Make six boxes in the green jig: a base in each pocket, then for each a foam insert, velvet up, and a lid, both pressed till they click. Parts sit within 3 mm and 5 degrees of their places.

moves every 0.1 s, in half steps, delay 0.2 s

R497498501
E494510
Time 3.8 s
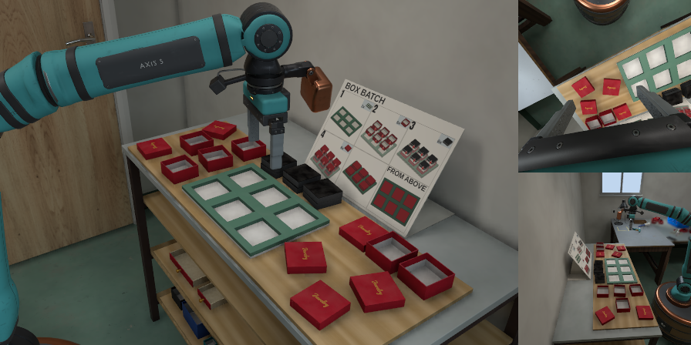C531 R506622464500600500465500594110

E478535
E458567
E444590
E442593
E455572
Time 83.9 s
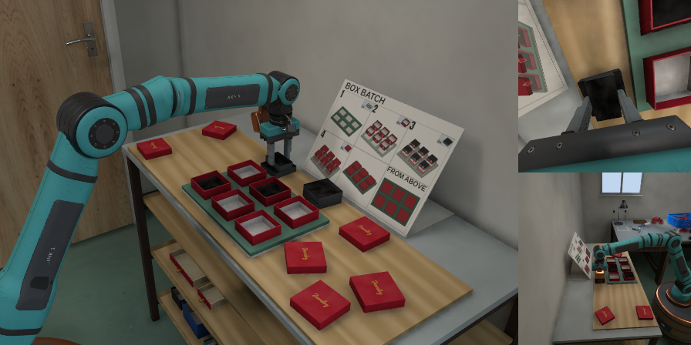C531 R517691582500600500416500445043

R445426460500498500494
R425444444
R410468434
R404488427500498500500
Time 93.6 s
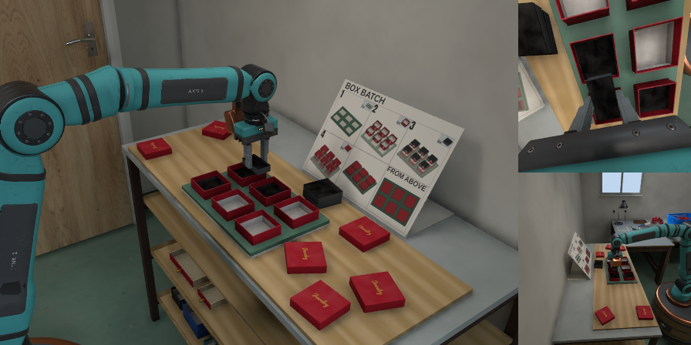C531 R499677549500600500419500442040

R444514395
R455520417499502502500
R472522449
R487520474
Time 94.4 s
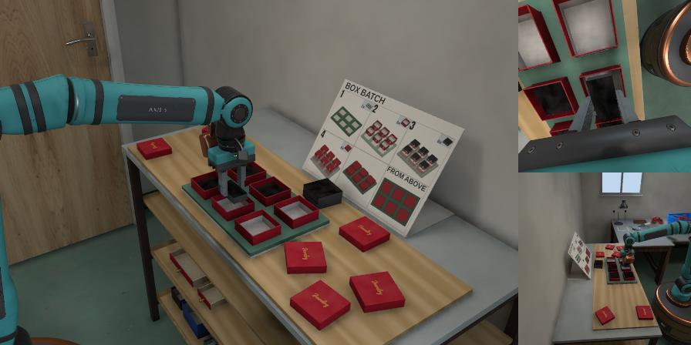C531 R486682524500600500418500443040

hold
R498504499
R498510499501502498500
R498514499
R498516499
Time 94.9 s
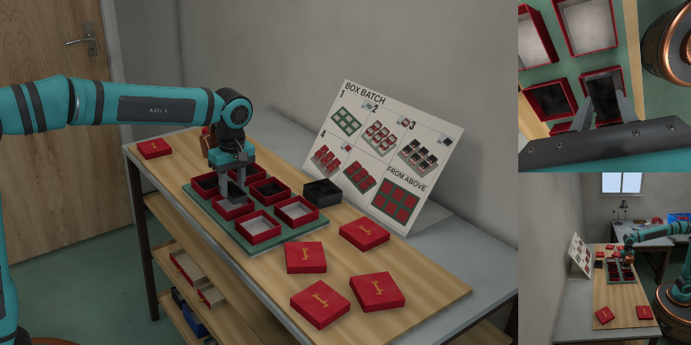C531 R485682524500600500418500443040

R498518499500500500500
R498518499
hold
hold
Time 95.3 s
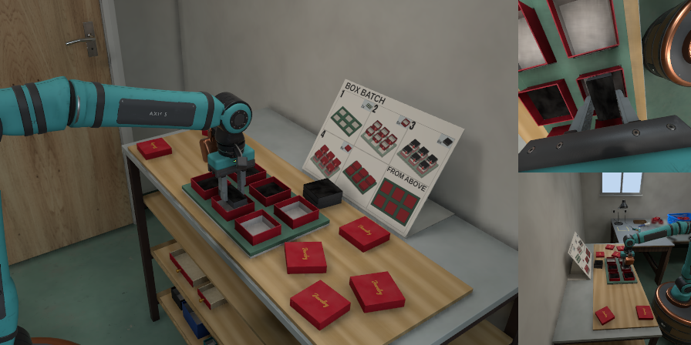C531 R485685524500600500417500444040

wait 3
R498498499
hold
hold
R498498499500500500540
R498498499500500500540
R498498499500500500533
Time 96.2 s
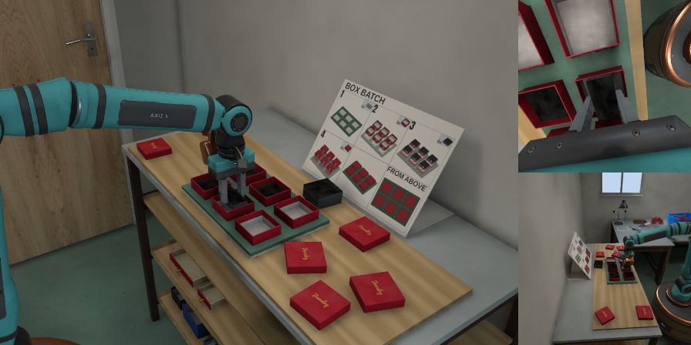C531 R485687524500600500417500444040

hold
hold
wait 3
R498498499500500500460
R498498499500500500460
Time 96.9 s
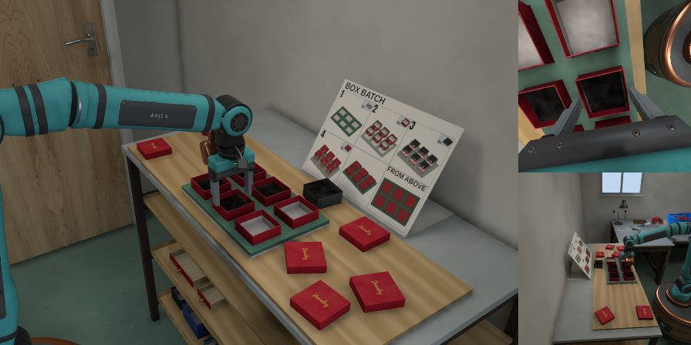C531 R485687524500600500417500444085

R498498499500500500469
hold
hold
hold
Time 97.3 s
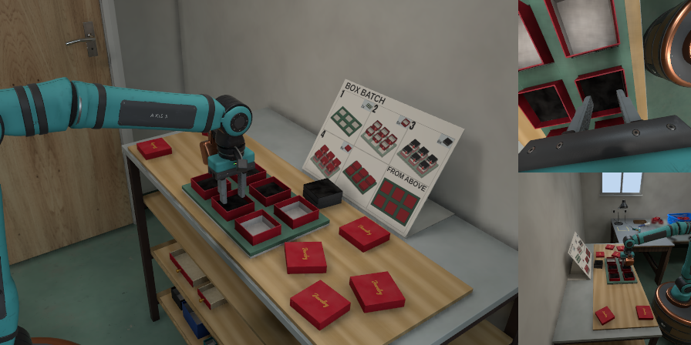C531 R485687524500600500417500444044

R498506499
R498522499
R498534499
R498538499
R498528499
hold
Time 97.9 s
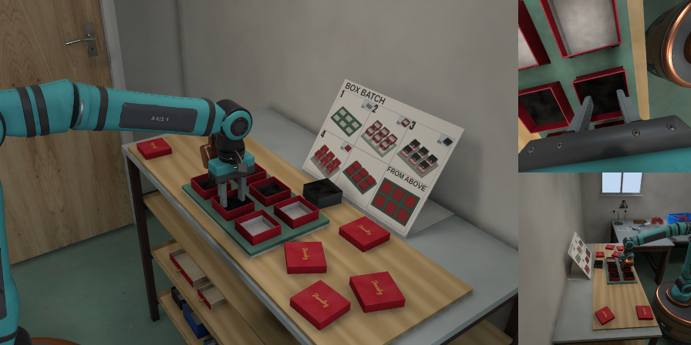C531 R485691524500600500417500444044

R498498499
R498472499500500500500
R498458499
R498458499
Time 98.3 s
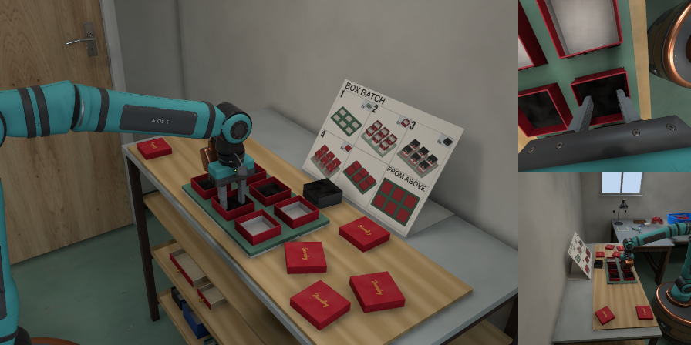C531 R485692524500600500417500444044

hold
hold
R499496497
hold
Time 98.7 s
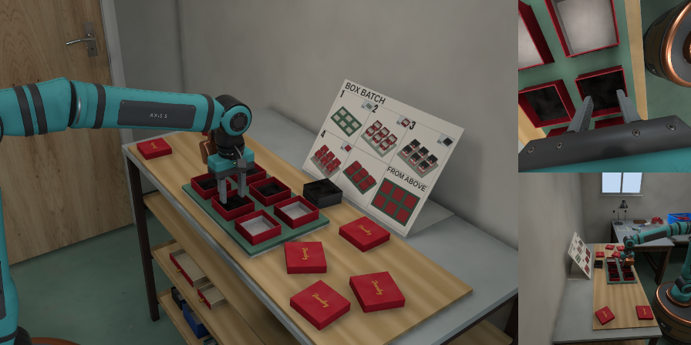C531 R485687524500600500417500444044

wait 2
R517480504500502500540
R538464511500502500540
R573458520500504500536
R599464528500506500500
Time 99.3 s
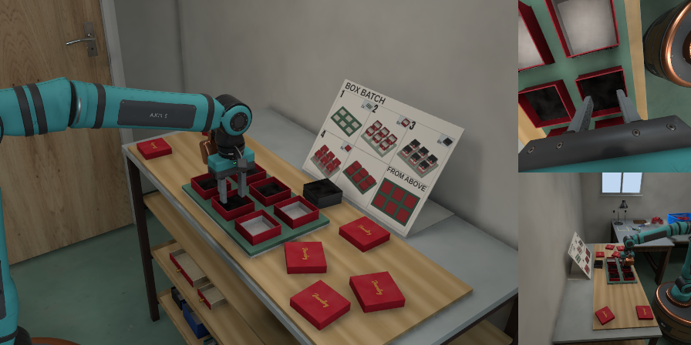C531 R486686524500600500417500444052

R617476534500508500500
R625484536500508500500
R626490537501506498500
R626492535501506498500
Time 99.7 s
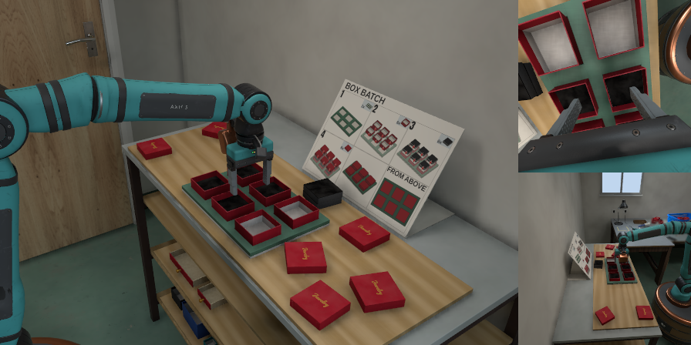C531 R499680528500600500415500447088

R626496534501508498500
R626498535500508500500
R627504536500508500500
R622508536501506498500
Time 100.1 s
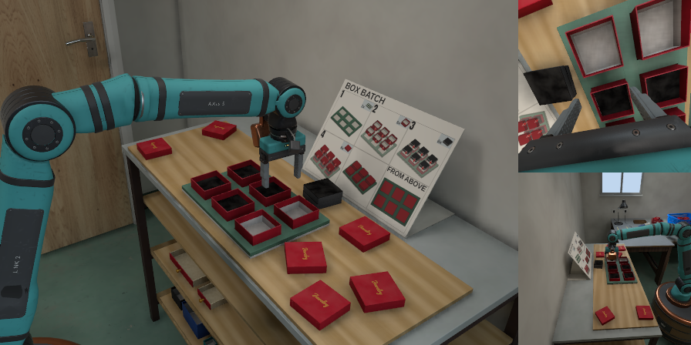C531 R517679533500600500414500449088

R605516530501506498500
R581520523
R548522512
R524520506
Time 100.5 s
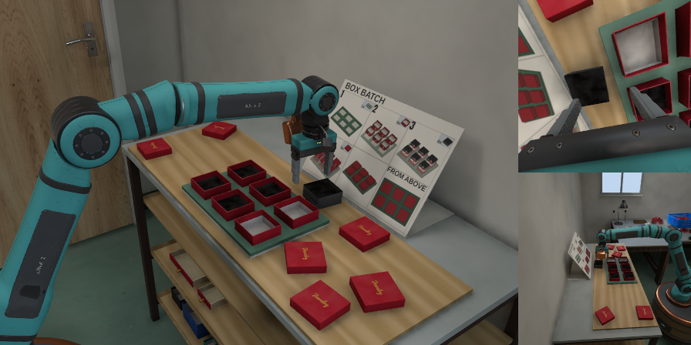C531 R540680540499600500411500453088

R506512501
hold
hold
hold
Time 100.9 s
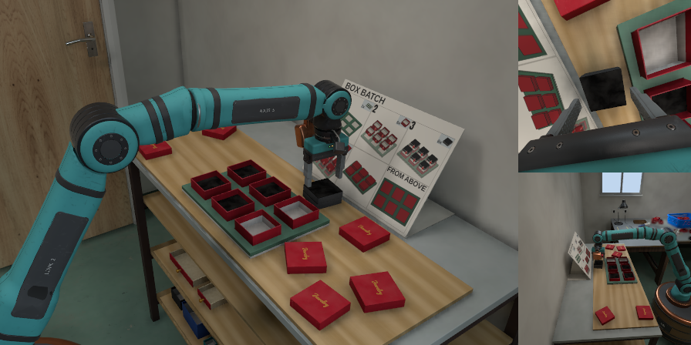C531 R546684541500600500411500454088

R497518496500502500500
R497536496
R497544496
R498536499
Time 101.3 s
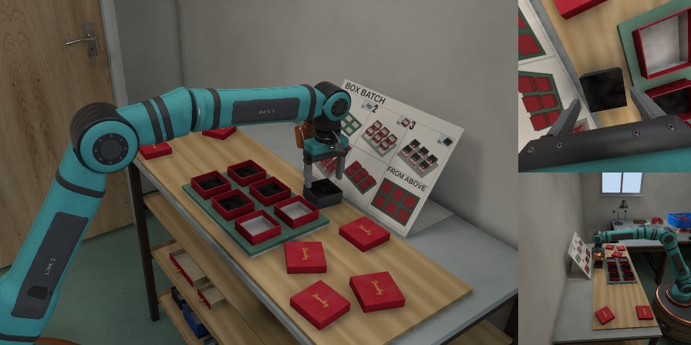C531 R546686541500600500411500455088

hold
R498506499
hold
hold
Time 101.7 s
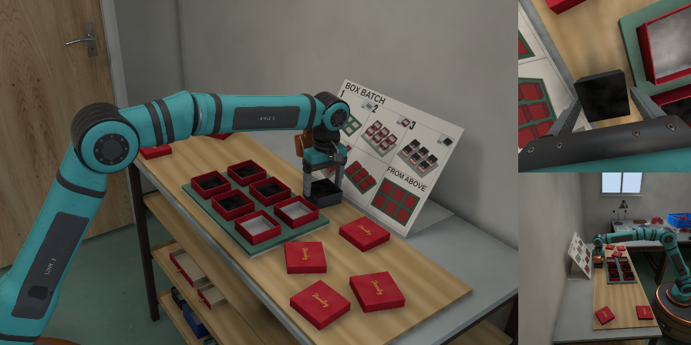C531 R546692541500600500411500455088

R499498497500500500460
R498498499500500500460
R498498499500500500460
hold
R498482499
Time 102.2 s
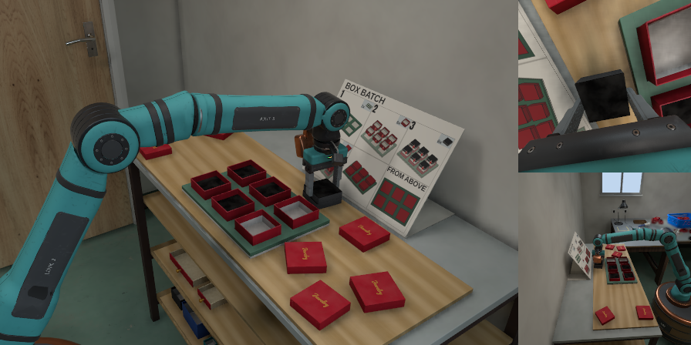C531 R546692541500600500411500455074

R499456497
R489430486500498500500
R473418464500494500500
R454428441500490500494
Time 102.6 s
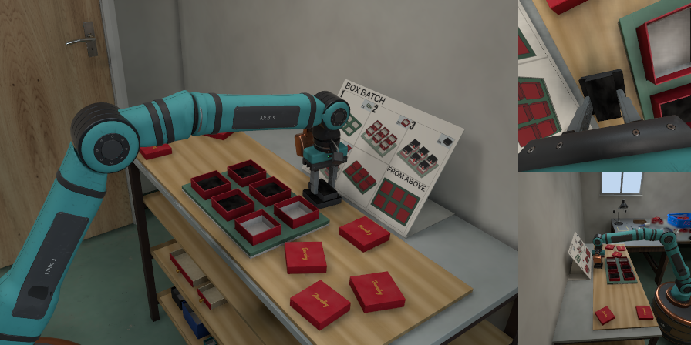C531 R546691542500600500411500455044

R437446418500488500500
R427470404500488500500
R422490397500486500500
R427504407500488500500
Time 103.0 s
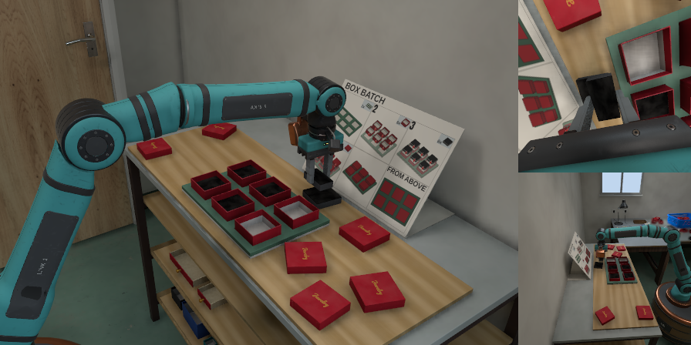C531 R540679534500600500413500451040

R441518424500490500500
R459524448500492500500
R478526471
R491518489
